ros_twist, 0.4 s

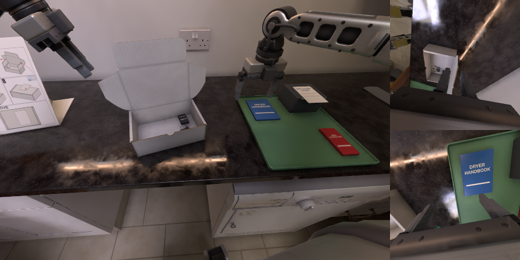R 494 -339 111, 4 -1 -100, -14 -99 0, 110. L 558 153 231, 2 -32 -95, 100 4 0, 25. Base. Head -15 46. Camera 118 -21 393, 67 -18 -72, -26 -96 0

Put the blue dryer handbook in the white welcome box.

right_twist: {linear: {x: 0.021, y: -0.190, z: -0.004}, angular: {x: 0.03, y: 0.08, z: -0.14}}
right_gripper: {position: 0.110}
left_twist: {linear: {x: 0.000, y: 0.000, z: 0.000}, angular: {x: 0.00, y: 0.00, z: 0.00}}
left_gripper: {position: 0.025}
cmd_vel: {linear: {x: 0.000, y: 0.000}, angular: {z: 0.000}}
head: {pan: 0.00, tilt: 0.00}
